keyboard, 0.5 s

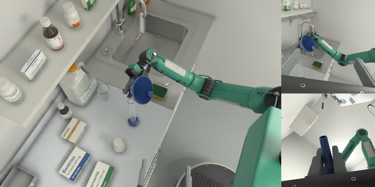R -73 892 494, -43 1 -90, 56 78 -26, 18. L 55 684 143, 13 16 98, 99 4 -14, 110. Camera 1241, -2 87 48, 100 2 0

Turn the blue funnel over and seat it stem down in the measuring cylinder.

R> f36 s1 k19 l39 x6
